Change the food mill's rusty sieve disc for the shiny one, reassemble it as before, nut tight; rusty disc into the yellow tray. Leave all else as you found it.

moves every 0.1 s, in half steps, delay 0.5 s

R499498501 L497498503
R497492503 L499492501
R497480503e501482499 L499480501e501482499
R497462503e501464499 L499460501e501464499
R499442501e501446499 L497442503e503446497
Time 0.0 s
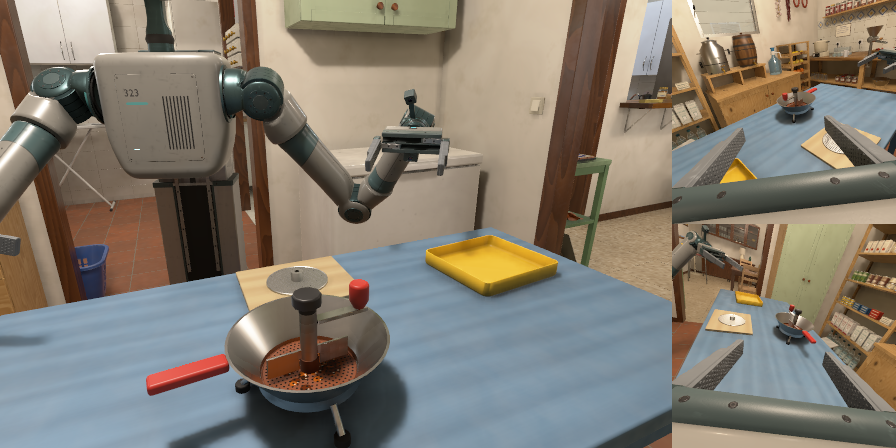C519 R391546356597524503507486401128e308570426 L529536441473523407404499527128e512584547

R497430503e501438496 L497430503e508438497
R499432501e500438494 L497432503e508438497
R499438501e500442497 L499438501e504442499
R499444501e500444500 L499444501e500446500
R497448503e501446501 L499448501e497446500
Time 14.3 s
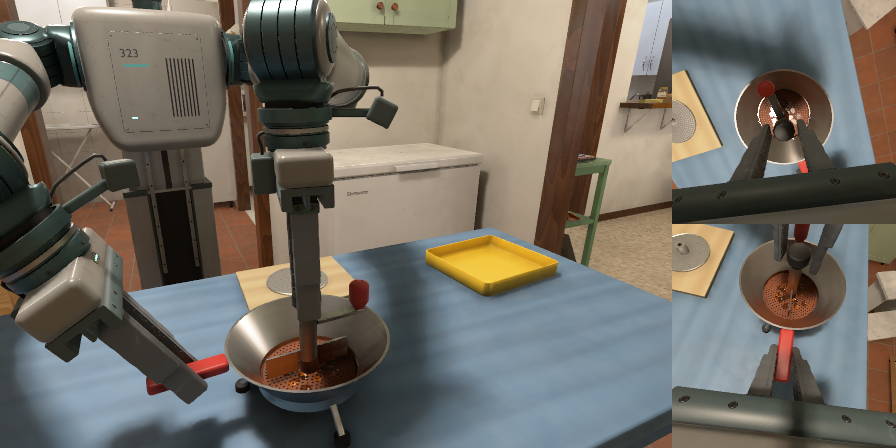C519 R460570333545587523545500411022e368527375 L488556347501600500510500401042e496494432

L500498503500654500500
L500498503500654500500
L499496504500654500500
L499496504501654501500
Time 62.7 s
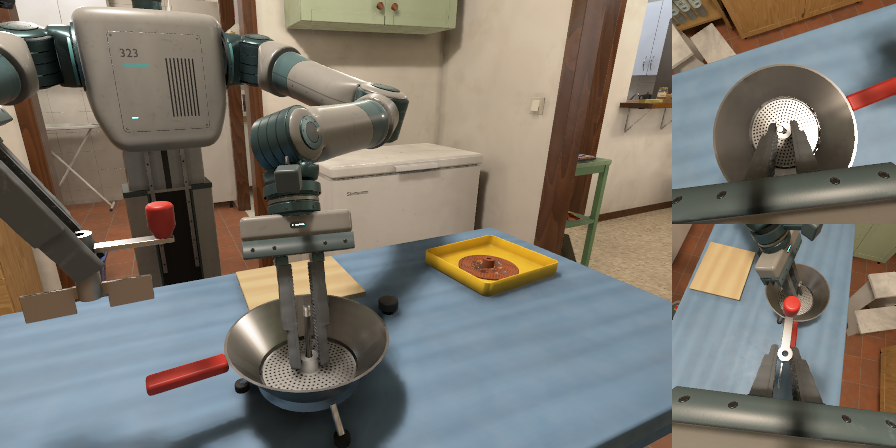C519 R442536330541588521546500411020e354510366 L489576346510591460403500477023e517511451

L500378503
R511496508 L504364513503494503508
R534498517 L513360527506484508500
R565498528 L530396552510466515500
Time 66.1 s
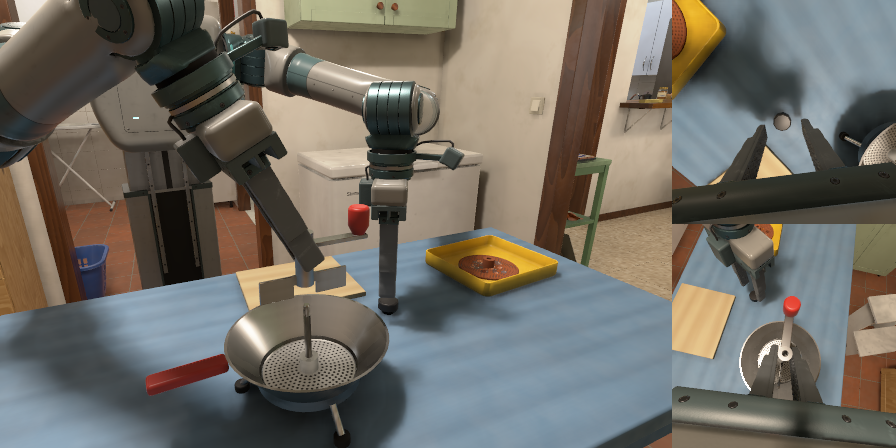C519 R489543347542588521546500411020e390506376 L517574391500600500484500401056e536510474

R499528501 L499538504
R496526501 L497532503500500500500
R496540501
R496558501
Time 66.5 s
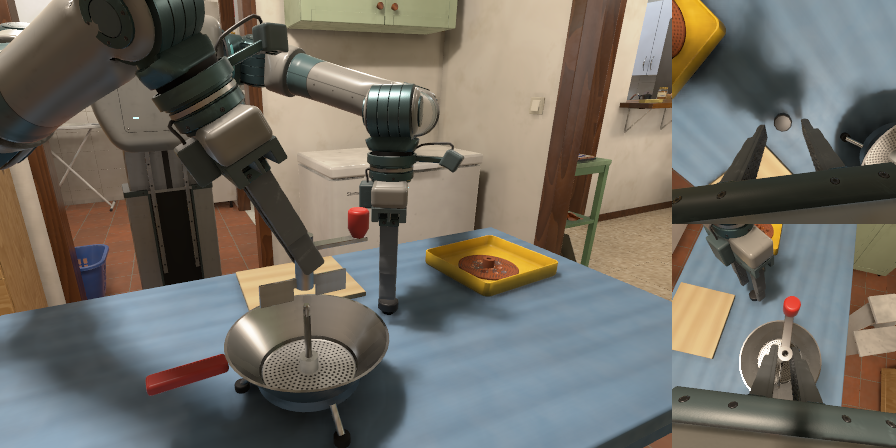C519 R489544347542588521546500411020e390507376 L517575391500600500484500401056e536511475

R496570501 L497502500
R496576501
R496558501
R496542501
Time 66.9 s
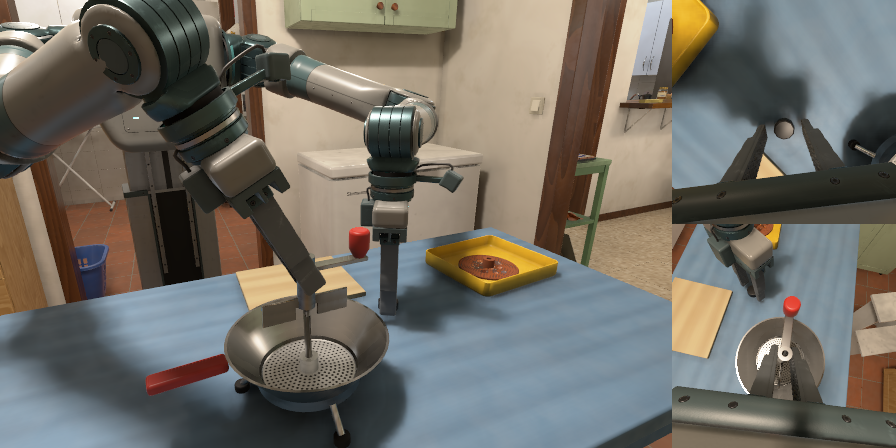C519 R490550347542588521546500411020e390509377 L517582391500600500484500401056e535514475

R496522501
hold
R496502501
L499498501500500500460
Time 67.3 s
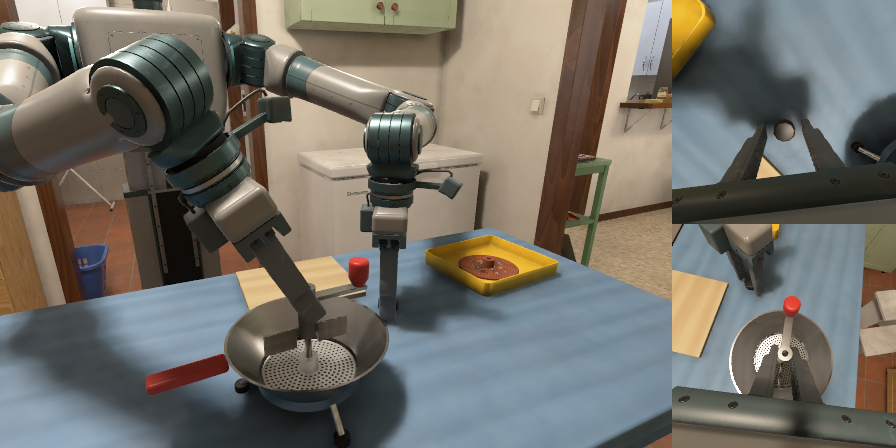C519 R489560347542588522546500411020e389514378 L517584391500600500484500401056e535515475

L499498501500500500460
L499498501500500500460
L499496501500500500490
L497496500500500500490
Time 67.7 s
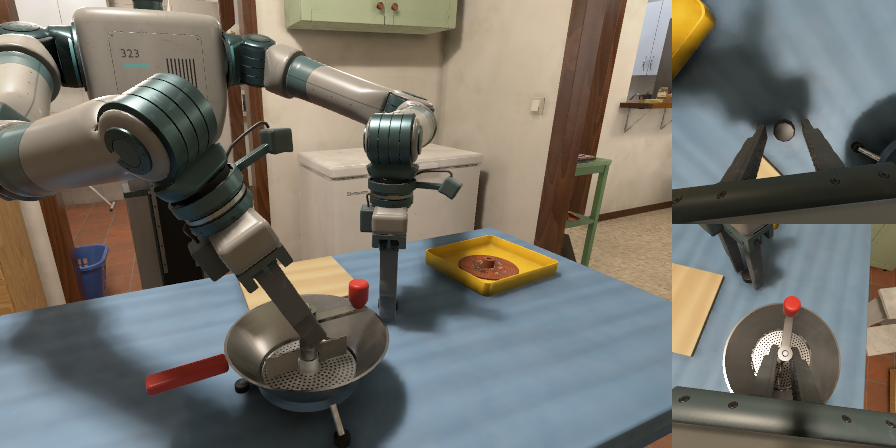C519 R489566347542588521546500411020e389517379 L517584391500600500484500401056e535515475

L497496500500500500490
hold
hold
hold
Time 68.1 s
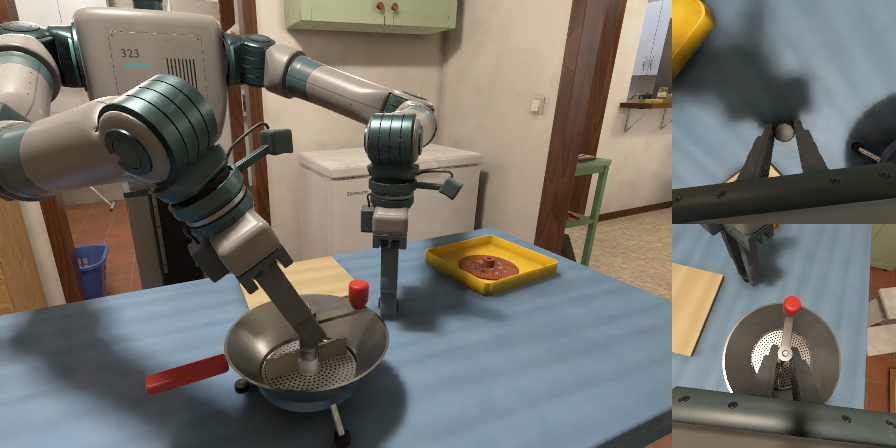C519 R489566347542588521546500411020e389517379 L518584392500600500484500401032e535515475

hold
R496498501500500500529
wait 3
R497482503 L496484501
R497452503 L496456499500498500500
R483428494 L490422490500492500500
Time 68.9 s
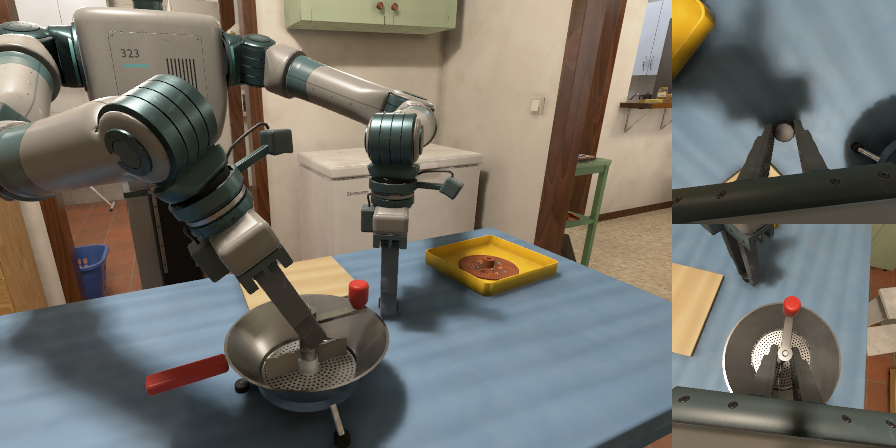C519 R489566347542588521546500411035e389517379 L518584391500600500484500401032e535515475

R455420478 L480394475500478500500
R420440461501500499500e447488471 L464384454500460500500
R391472446e428510471 L450388431501442499500
R374506437503500497500e412526472 L437400413501428499500
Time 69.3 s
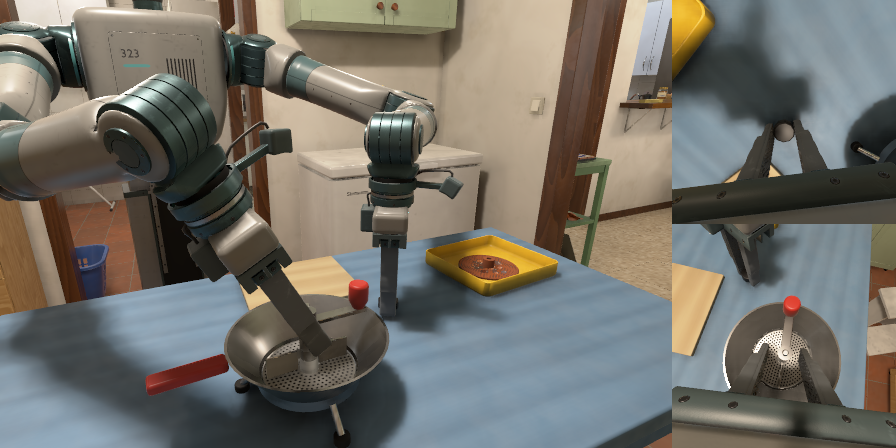C519 R489565347542588521546500411049e389517379 L517583391500600500484500401032e535515475

R367522433503500497500 L433410403501418499500
R374526437501500496500 L431416399500414500500
R391522449501500496500 L431416399499414499500
R419516462 L430416397499414499500
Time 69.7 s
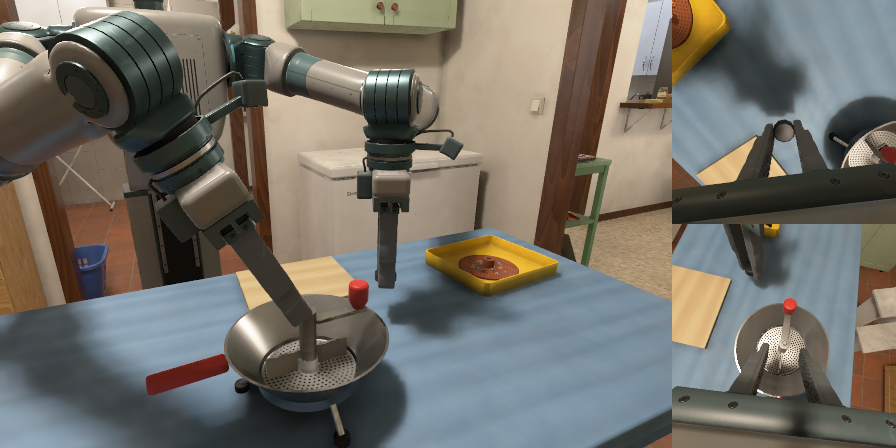C519 R482554344542588521545500411049e385513375 L515568387500600499497499400032e534509471

R452508481501500499500 L431418399499414499500
L433440403499416499500
R493500499 L440484410499422499500
L450530428499436499500
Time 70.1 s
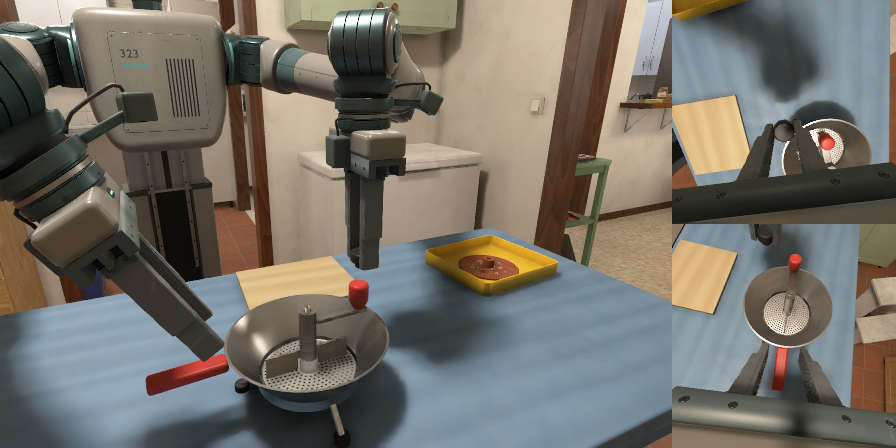C519 R462558333544587522545500411049e369518371 L504554371500600501540501409032e524501455

L470562456499460499500
L486564480
L499546496
L501522504497498500500
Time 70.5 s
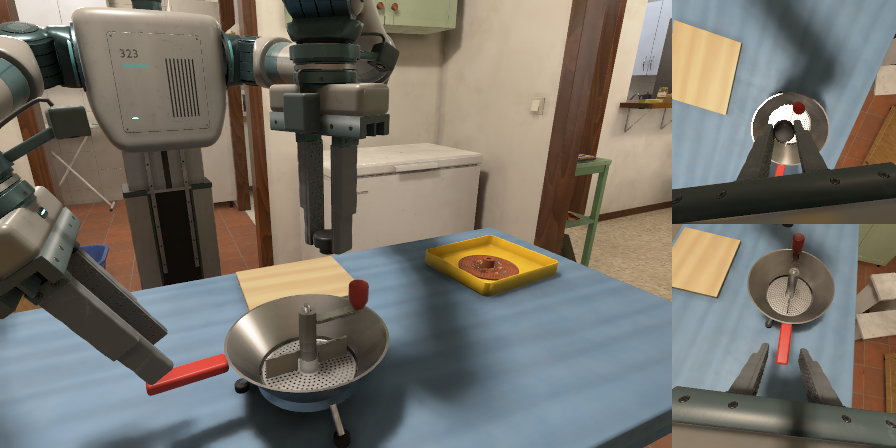C519 R454559329545586523545500411049e361519370 L493542355500600501578501437032e508492439

hold
hold
hold
L500498503
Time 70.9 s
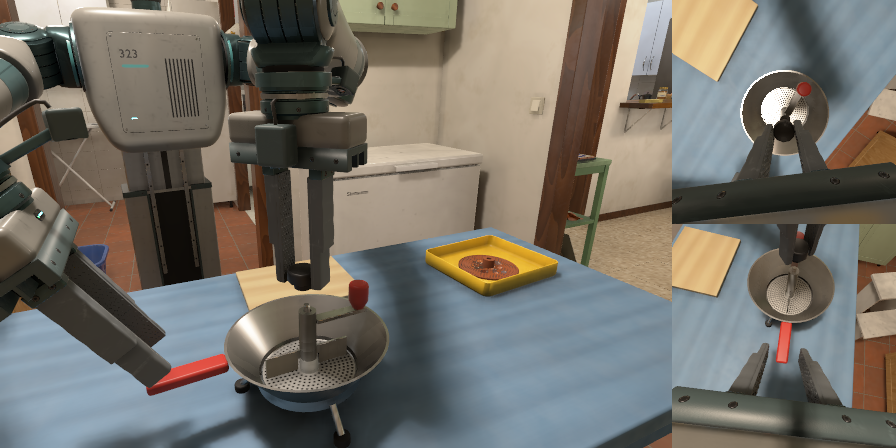C519 R454560329545586523545500411049e361519370 L488550347500600501590500456032e495492431

hold
R501498504
R504498504
hold
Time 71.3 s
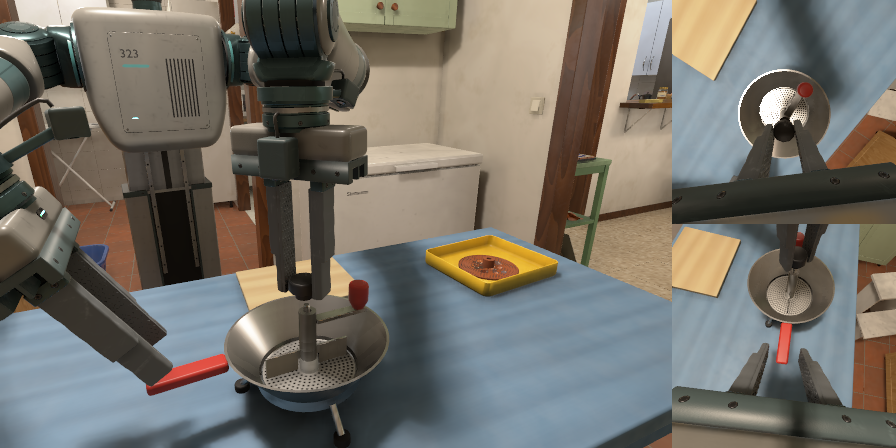C519 R454560329545586523545500411049e361519370 L488552347500600500590500457032e496494432

hold
hold
hold
R510514510 L500502506
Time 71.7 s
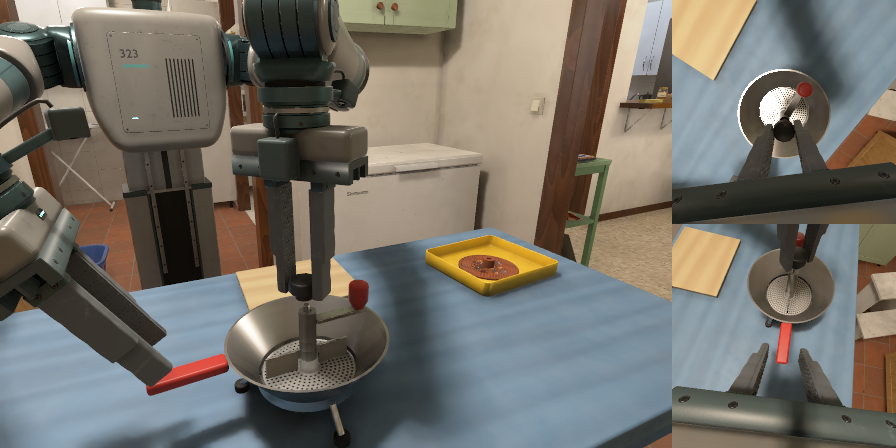C519 R454560329545586523545500411049e361519370 L488552347500600500590500457032e495494432

R519532515 L501506507
R526546520 L503512508
R526548517 L503514506
R521542515 L501516504
R517532514500500500460 L499516504
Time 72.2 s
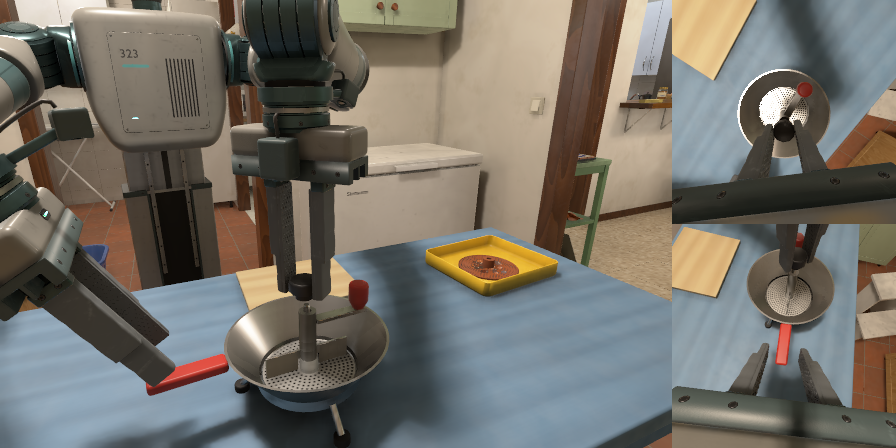C519 R455560329545586523545500411049e361519370 L488552347500600500590500457032e495494432

R510520510500500500460
R504508507500500500464 L499504504
hold
L499502504500508500500
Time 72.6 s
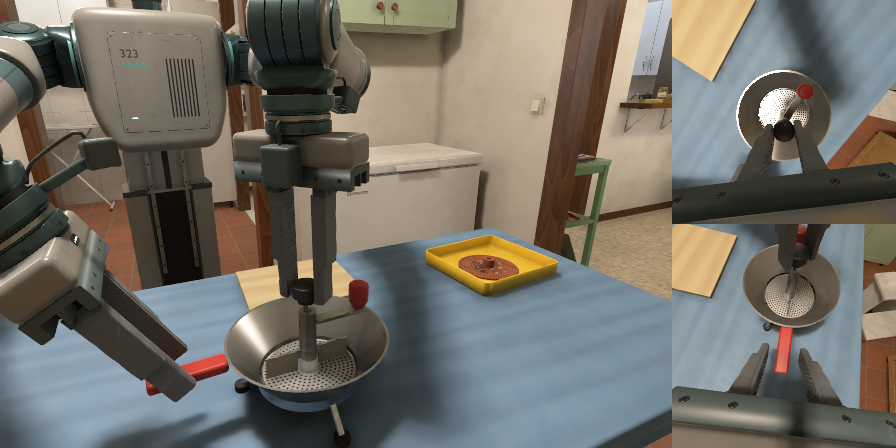C519 R458567331545587523545500411049e364522371 L488554347500600500590500457032e496495432

L499502504501548501500
L499502504501594501500
L499502504501630501500
L499502504501648501500
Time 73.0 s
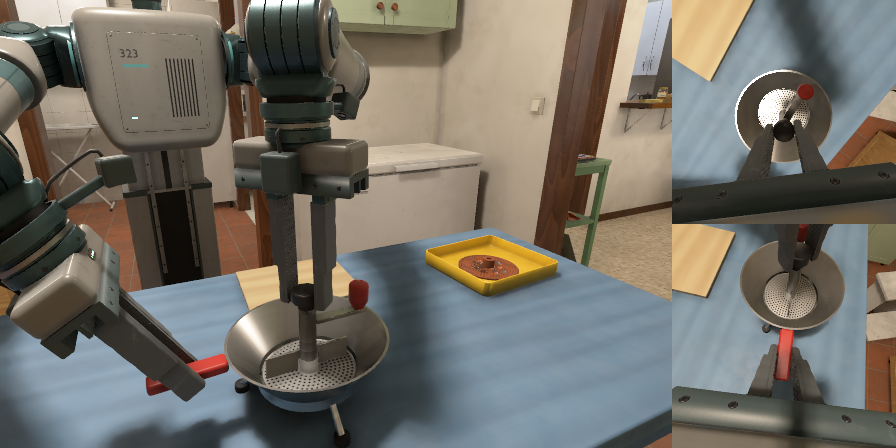C519 R460569332545586523545500411022e365523372 L488555347501600500590499457032e496496432

L499502504501652501500
L499502504501654501500
L499502504501654501500
L499502504501656499500
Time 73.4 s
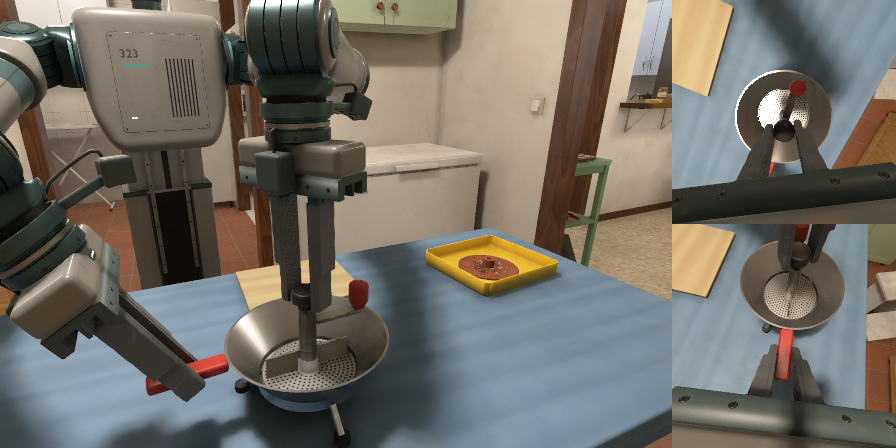C519 R460569332545586523545500411022e365523372 L488555347501600500574499433032e496495432

L499502504501656499500
L499502504501656499500
L499502504501656499500
L500504506501654499500
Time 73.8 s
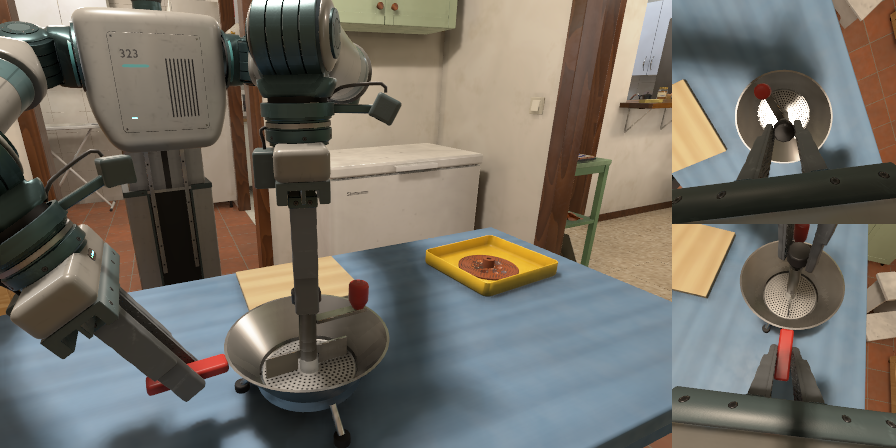C519 R460569332545586523546500411022e365523372 L488556347500600499501499400032e497494433

L500504506501654499500
L500502506501654499500
L500504506501656499500
L500504506501656499500
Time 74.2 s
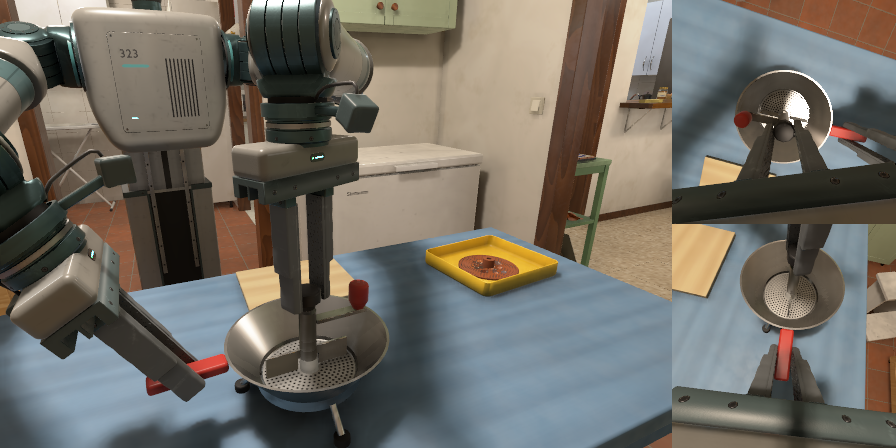C519 R460569332545586523546500411022e365523372 L488556347500600499426500433032e497492433

L499504504500656497500
L499504504500656497500
L499504504500656497500
L499502504500654497500
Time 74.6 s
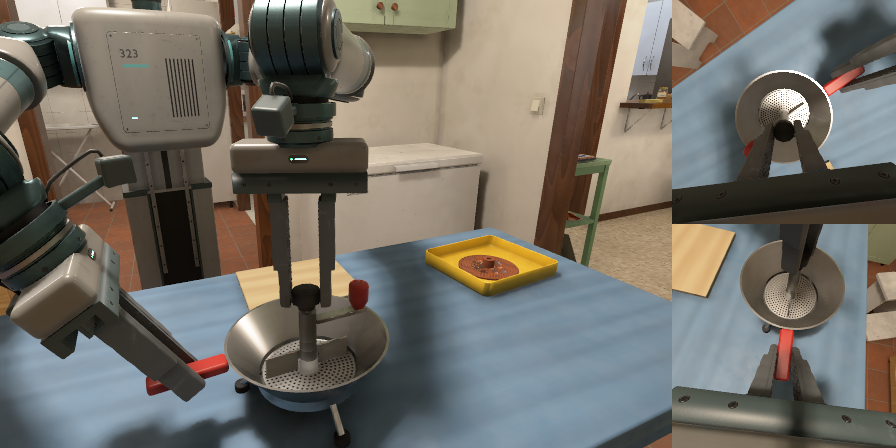C519 R460569332545586523546500411022e365523372 L488556347500600499401500511032e498491433

L499502504499654499500
L499502504499654499500
L499502504500656500500
L499502504500656500500
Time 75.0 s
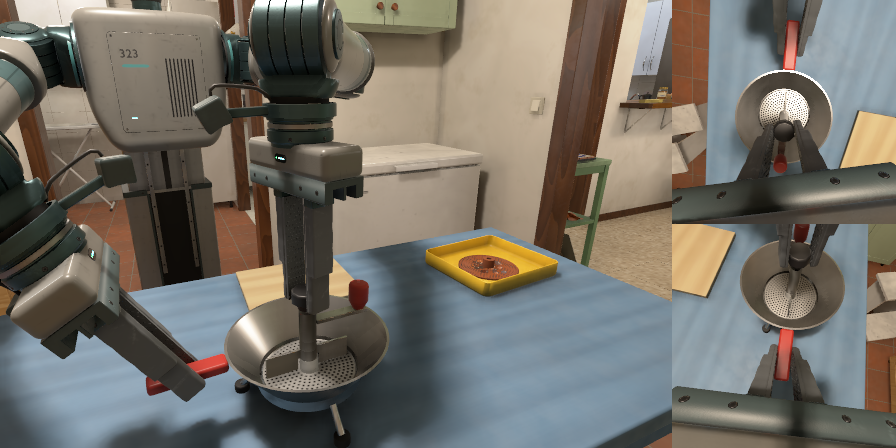C519 R460569332545586523546500411022e365523372 L488556347499600500443500582032e498490433

L499502504500656500500
L499502504500656500500
L499502504500654500500
L499502504500622500500
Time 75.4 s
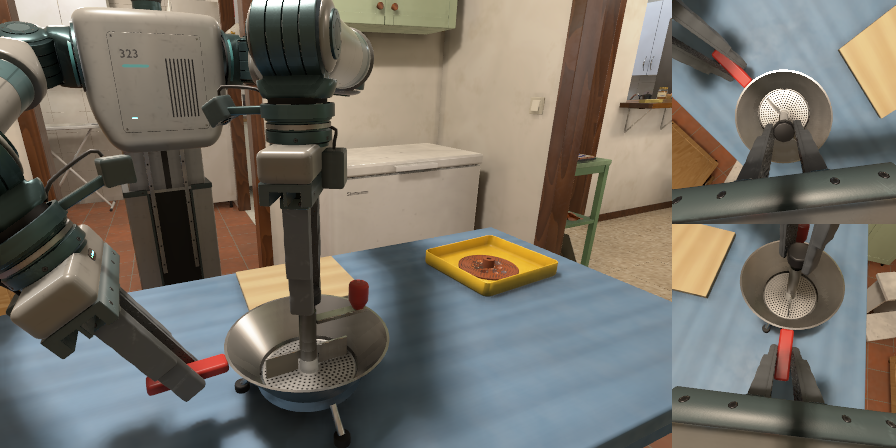C519 R460569332545586523546500411022e365523372 L488556347500600500524500597032e497489432

L499502504500576500500
hold
hold
hold
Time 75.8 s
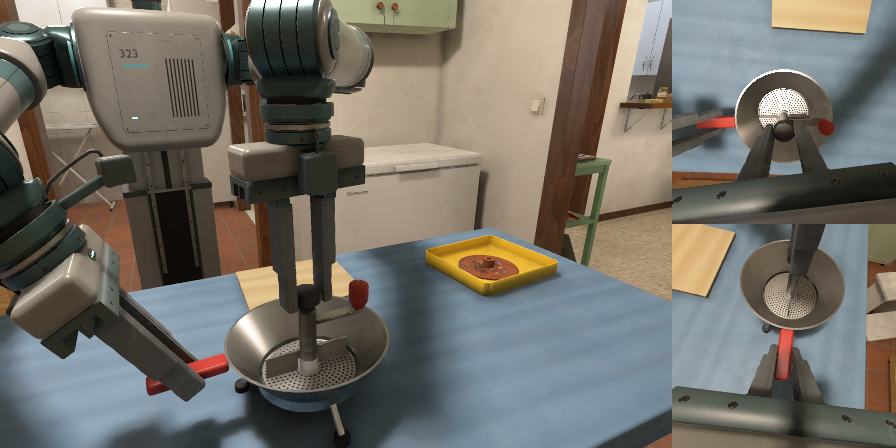C519 R460569332545586523546500411022e365523372 L488556347501600500589499546032e498488433

hold
L499502504500500500510
hold
hold
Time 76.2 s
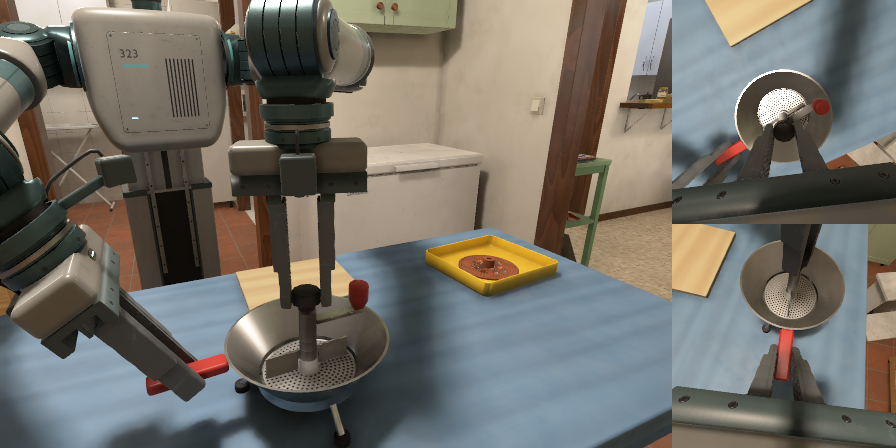C519 R460569332545586523546500411022e365523372 L488556347501600500600499505032e498487433

hold
L501498504500486500500
L501498504499444501500e491512494
L501498504499398501500
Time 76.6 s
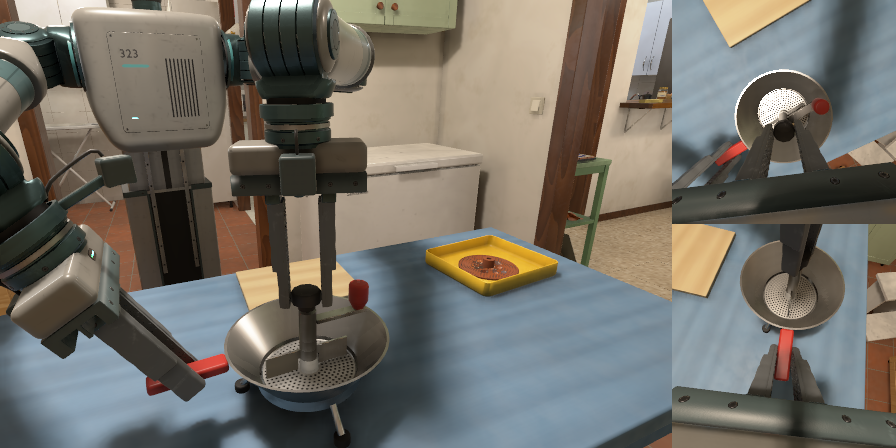C519 R460569332545586523546500411022e365523372 L488556347501600500600499505042e498487433

L501500504499366501500
L501500504500352500500
L501498504500348500500
L500498503500346500500
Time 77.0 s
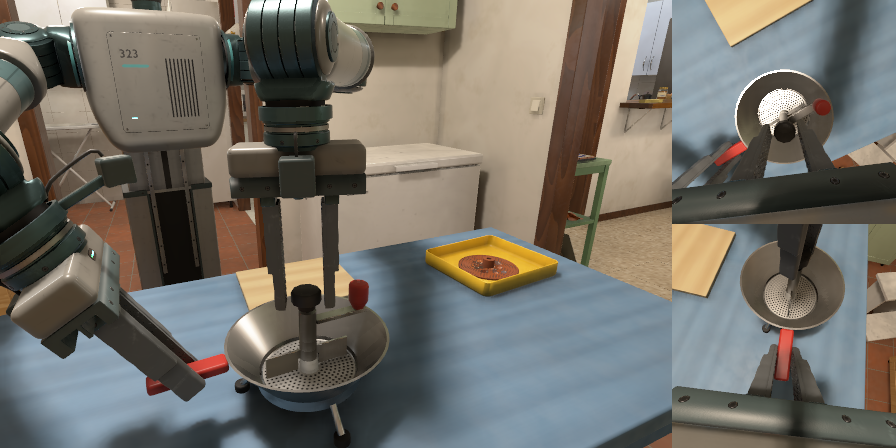C519 R460569332545586523546500411022e365523372 L488556347501600500600499508042e498488433

L500498503499346501500
L500498503499346501500
L499498504499346501500
L500498506500346500500
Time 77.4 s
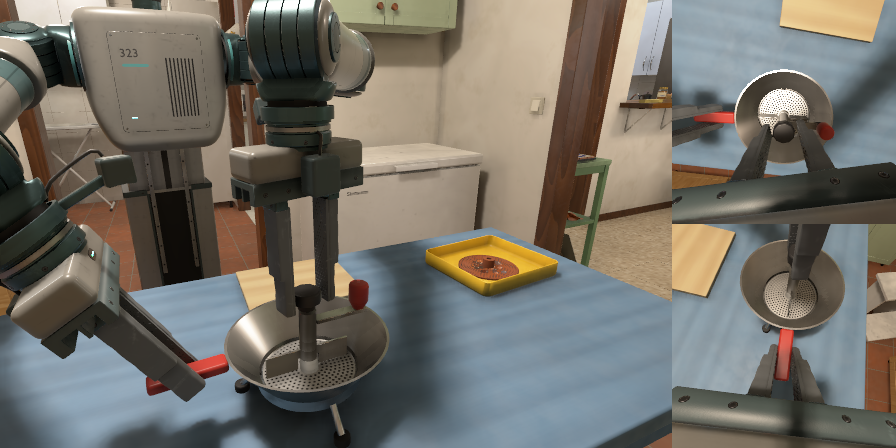C519 R460569332545586523546500411022e365523372 L488556347500600500571500571042e498489433

L501500504500346500500
L501500504500346500500
L500500503500346500500
L500498503499346499500
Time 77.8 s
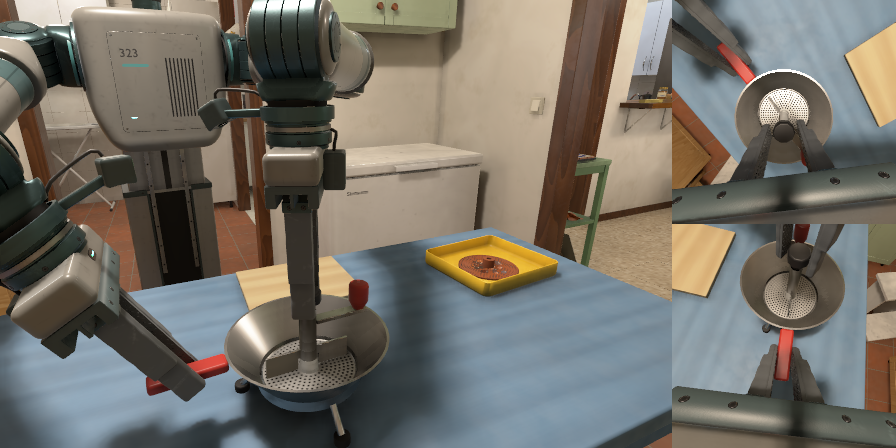C519 R460569332545586523546500411022e365523372 L488556347500600500493500600042e498490433

L500498503499346499500e487512493
L500498503499346499500
L500498503499346501500
L499498504499346501500
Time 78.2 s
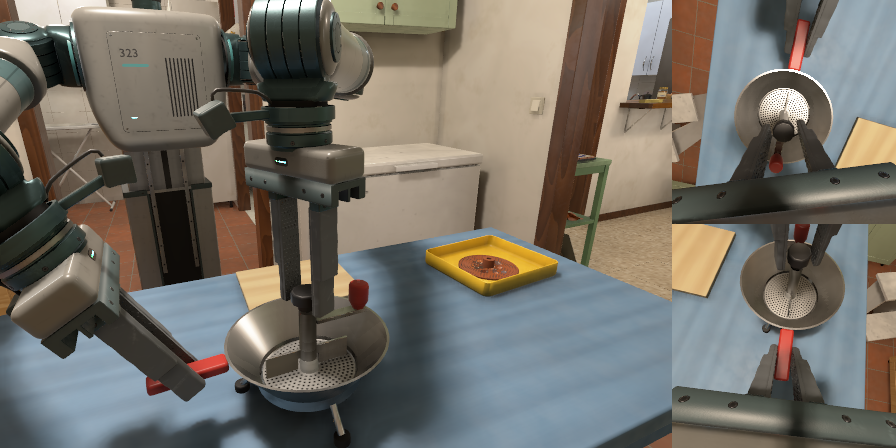C519 R460569332545586523546500411022e365523372 L488556347500600500421500561042e497490433

L501498504500346500500
L501498504500346500500
L500498503500346500500
L499500504500346500500
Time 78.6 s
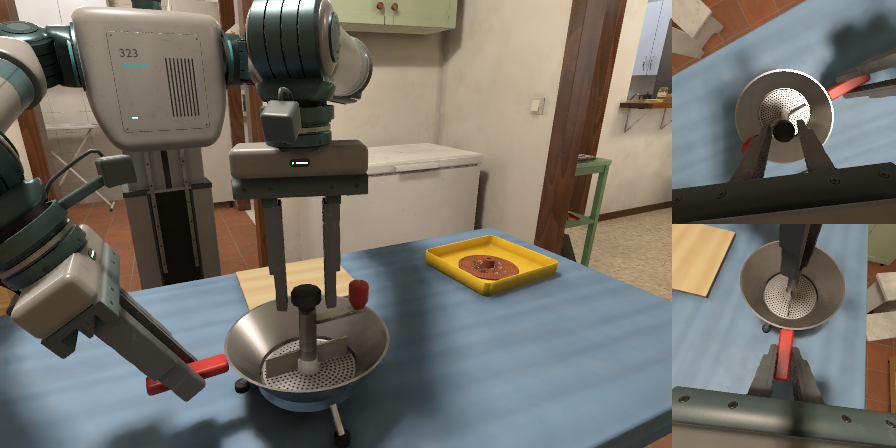C519 R460569332545586523546500411022e365523372 L488556347500600500402501480042e497492433

L499500504500356500500
L501498504500398500500
L501498504500444500460
L501498504500478500460
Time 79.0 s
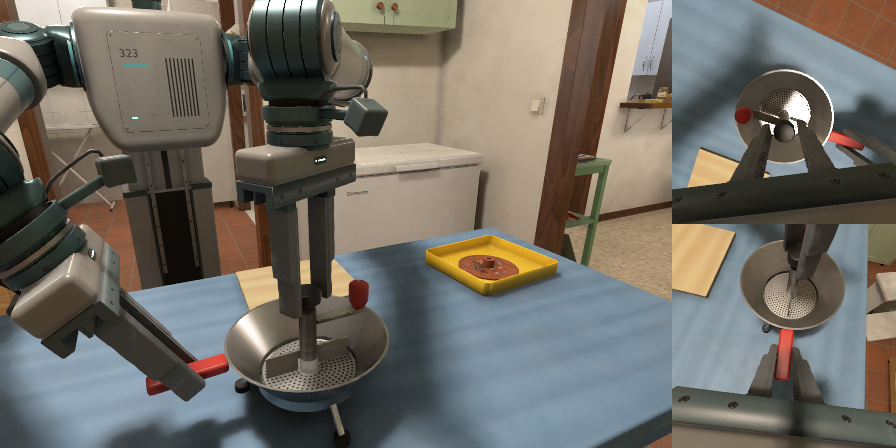C519 R460569332545586523546500411022e365523372 L488556347500600500450500413042e497493433

L499498504500494500467
hold
L499498504500512500500
L499498504500552500500
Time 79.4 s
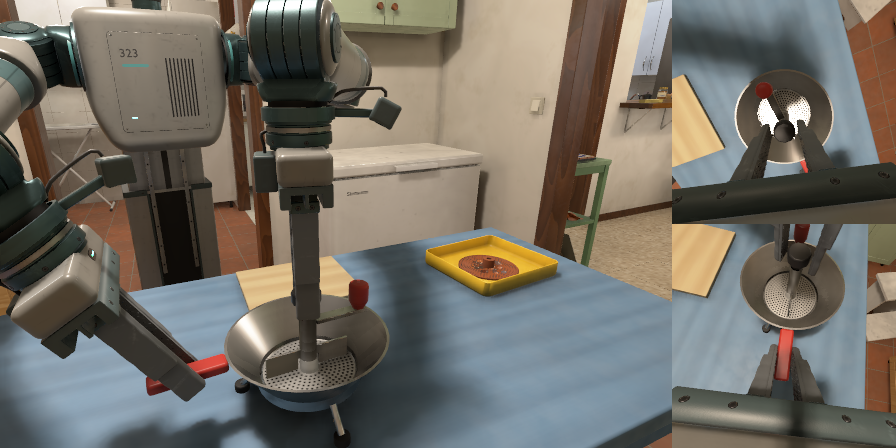C519 R460569332545586523546500411022e365523372 L488556347500600500520500402042e497494433

L499498504500598500500
L500498506500634500500
L500498506500650500500
L500498506500654500500
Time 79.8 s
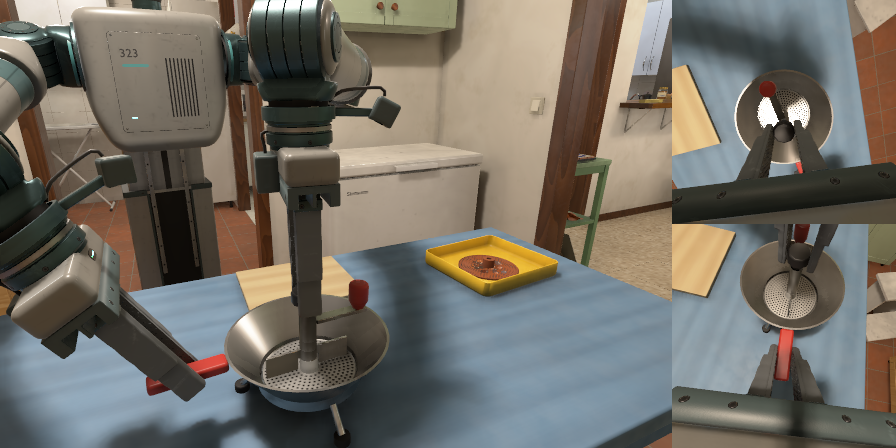C519 R460569332545586523546500411022e365523372 L488556347500600500525500403032e497494433

L499498504500654500500
L499498504500656500500
R501504504 L499498504500656500500
L499498504500656500500
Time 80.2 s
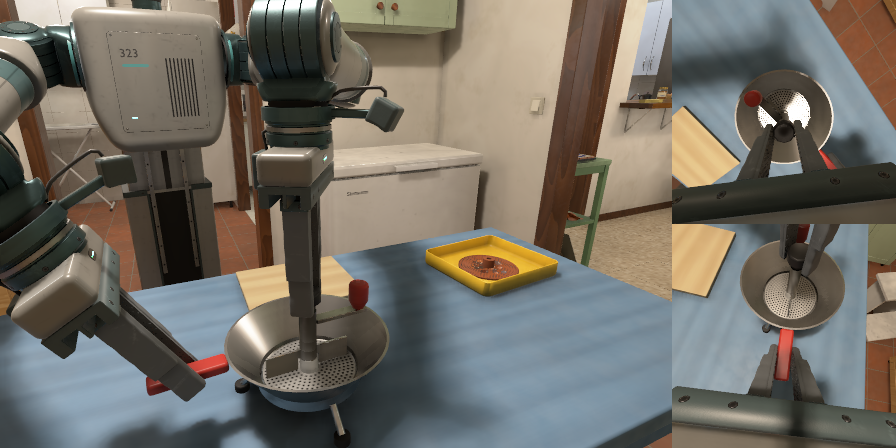C519 R460569332545586523546500411022e365523372 L488556347500600500475500403032e497493433

L499498504500656500500
L499498504500656500500
L500498503500656500500
L500498503500656500500
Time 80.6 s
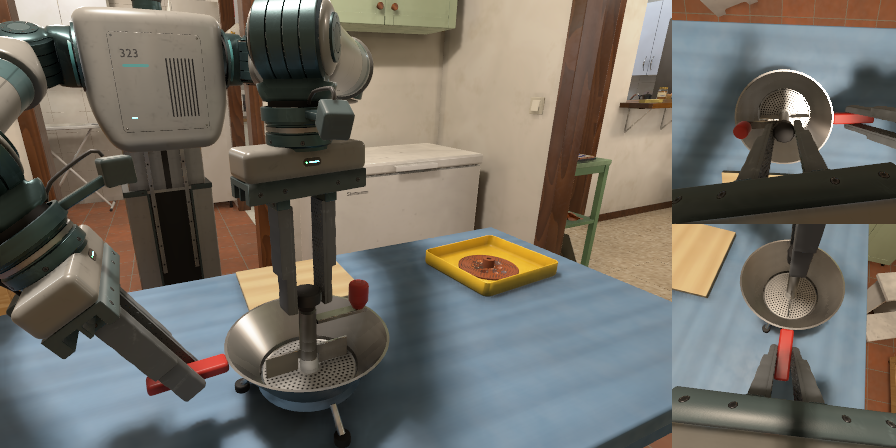C519 R460569332545586523546500411022e365523372 L488556347500600500411500455032e497492433

L501498504500656500500
L500498506500654500500
L500498506500654500500
L499498504500654500500
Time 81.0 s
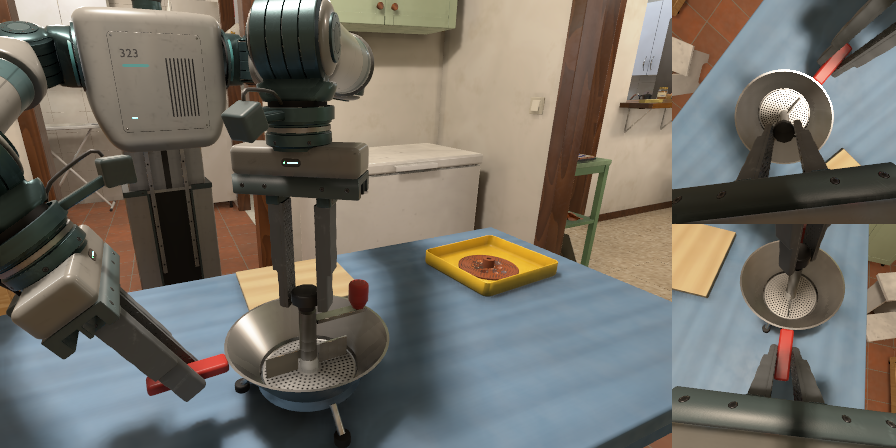C519 R460569332545586523546500411022e365523372 L488556347500600500407500537032e498490433

L500498503500654500500
L500498503500654500500
L500498503500654500500
L500498503500654500500
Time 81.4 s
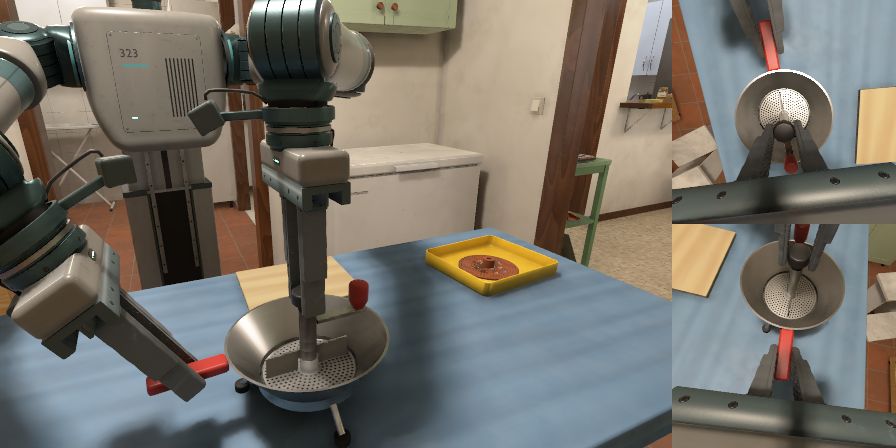C519 R460569332545586523546500411022e365523372 L488556347500600500467500595032e498489433

L500498503500654500500
L500498503500648500500
L500498503500608500500
hold
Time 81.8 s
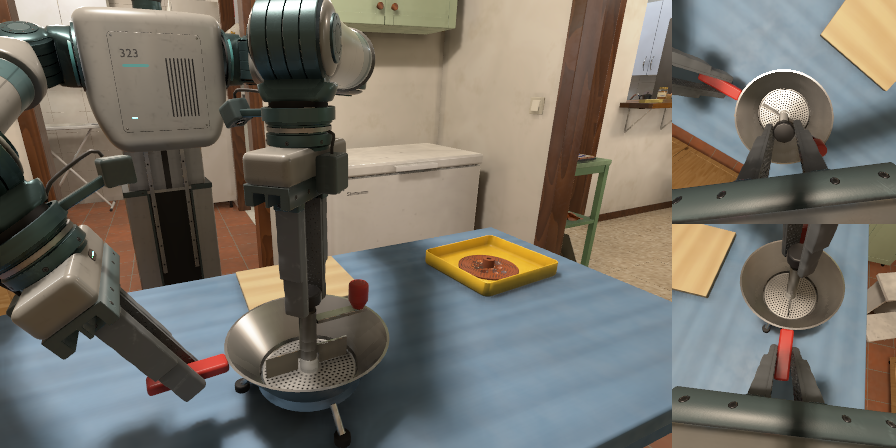C519 R460569332545586523546500411022e365523372 L488557347500600500550500587032e498489433

L499498504499524499500
hold
hold
L500498506500500500500
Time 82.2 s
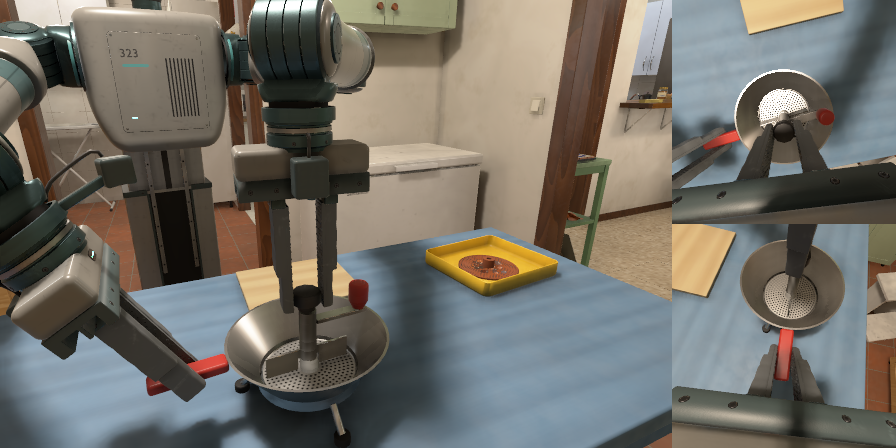C519 R460569332545586523546500411022e365523372 L488557347500600500598500522032e498488433

L499498504500500500510
hold
hold
hold
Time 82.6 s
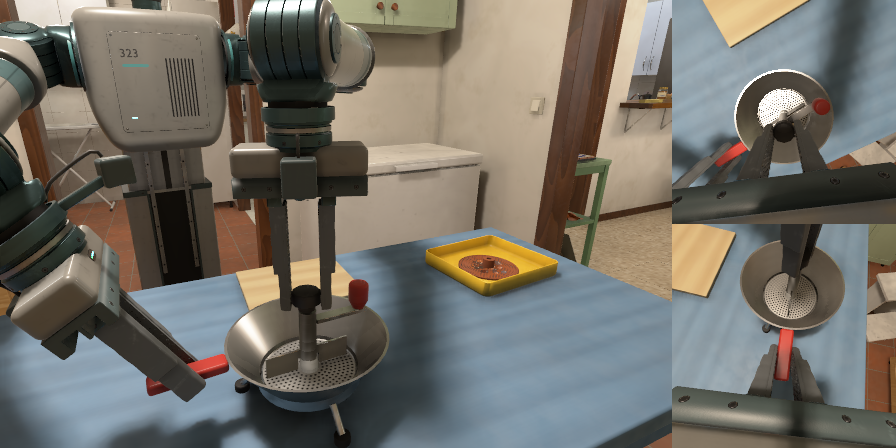C519 R460569332545586523546500411022e365523372 L488557347500600500600500504032e498488433

L503500503500474500500
L503500503500428500500
L501500504500386500500
L500498503500360500500
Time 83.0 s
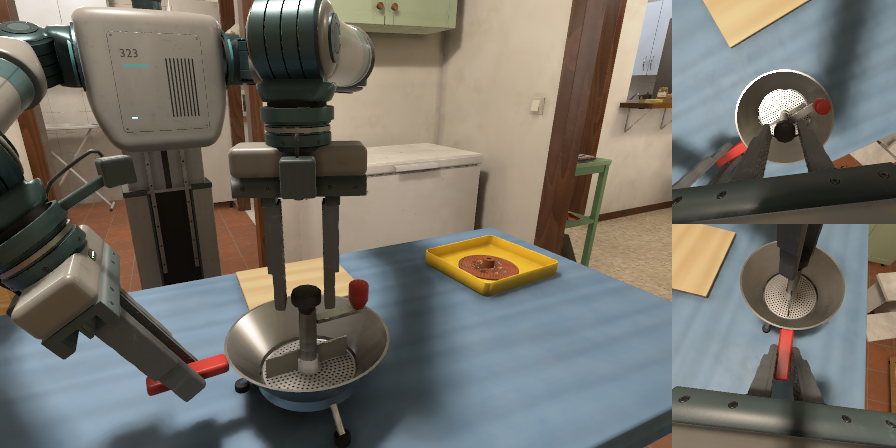C519 R460569332545586523546500411022e365523372 L488556347500600500600500504042e498488433

L499498504500350500500
L500498503500346500500
L500498503500346500500
L500498503499346499500
L500498503499346499500
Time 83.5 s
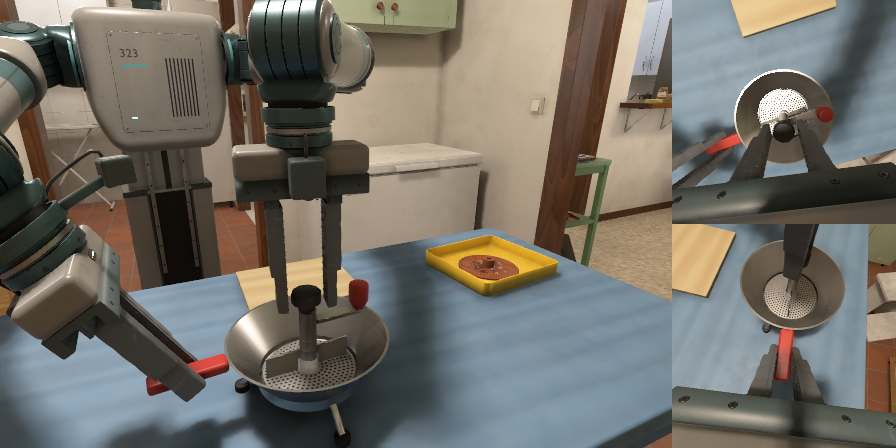C519 R460569332545586523546500411022e365523372 L488557347500600500594500533042e498488433

L501498504497346500500
L501498504499346501500e493512496
L501498504499346501500
L499500504500346500500
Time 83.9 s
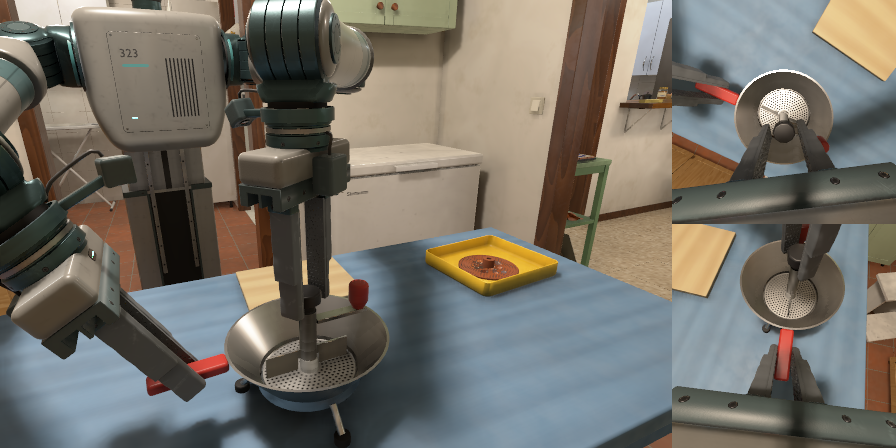C519 R460569332545586523546500411022e365523372 L488557347500600501539499592042e497488432

L500498503500346500500
L499498504500346500500
L500498503500346500500
L500498503499346499500
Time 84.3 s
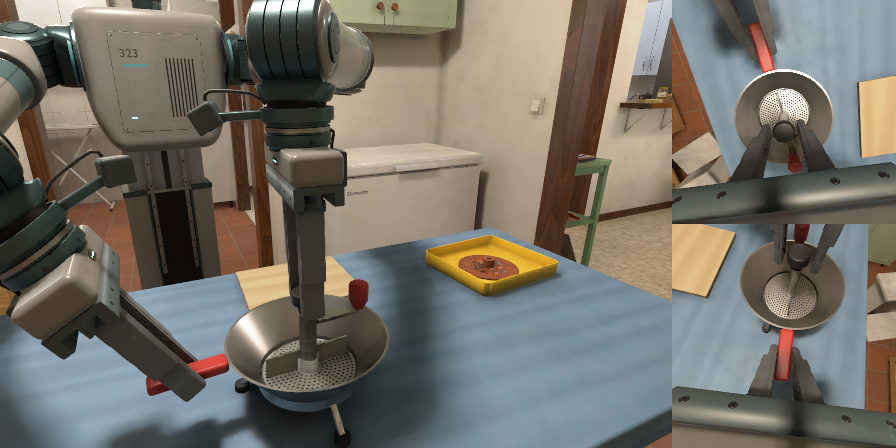C519 R460569332545586523546500411022e365523372 L488556347500600500457500590042e498489433

L500500503499346499500
L500500503499346499500
L501500504500346500500
L501498504499346501500
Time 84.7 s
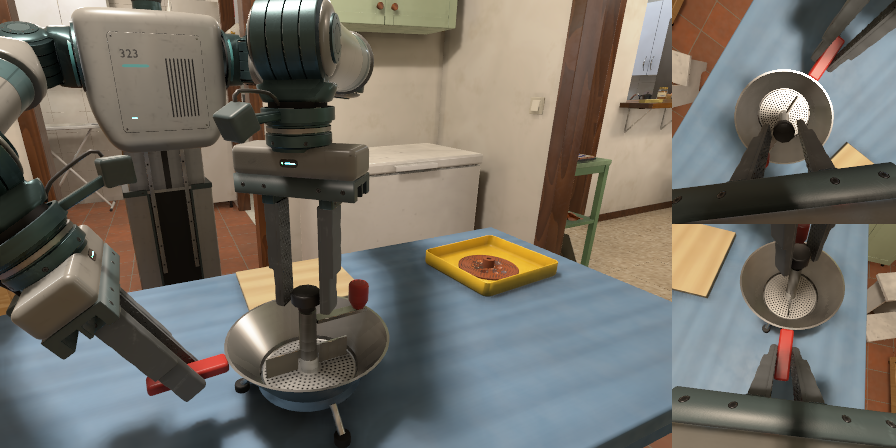C519 R460569332545586523546500411022e365523372 L488556347500600500404500527042e497490433

L499498504499346501500e491514497
L499498504500346500500
L501498504500366500500
L501498504500410500500
